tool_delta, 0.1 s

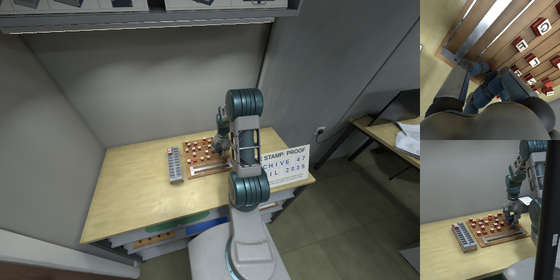R 68 718 591, 0 100 0, -25 0 97, 13, tips 0 -16 158, -23 0 97, 0 16 158, 15 0 129. Base. Camera 752, 0 71 70, 100 0 0

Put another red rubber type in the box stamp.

R500500500500500500487t500505498i499500502m500492497r503500497 B500500500
